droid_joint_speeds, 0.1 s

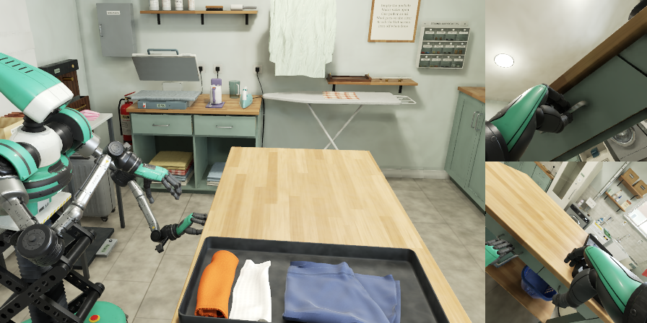R joints 61 37 -40 124 37 -93 43, 524 -99 288, 20 4 -98, 96 20 21, 70, tips 14 4 125, 21 89 125, 4 89 126, -13 89 122, -27 90 109. L joints 48 24 -85 62 -83 -74 139, 635 113 43, 97 -1 -23, -23 2 -97, 0, tips 16 -42 124, 22 -54 125, 5 -53 125, -12 -56 122, -28 -55 109. Torso joints 220. Base. Camera 875 -1266 879, -7 93 -37, 100 8 0

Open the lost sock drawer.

[0.00, 0.01, 0.00, 0.00, 0.00, 0.00, 0.00, 0.27, 0.000, 0.000, 0.000, 0.000, 0.000, 0.000, 0.000, 0.000, 0.000, 0.000, 0.000, 0.000, 0.000, 0.000, 0.000, -0.13, 0.24, 0.03, 0.50, 0.08, -0.02, -0.27, 1.00, 0.000, 0.000, 0.000, 0.000, 0.000, 0.000, 0.000, 0.000, 0.000, 0.000, 0.000, 0.000, 0.000, 0.000, 0.000, 0.000, 0.000, 0.000, 0.00]
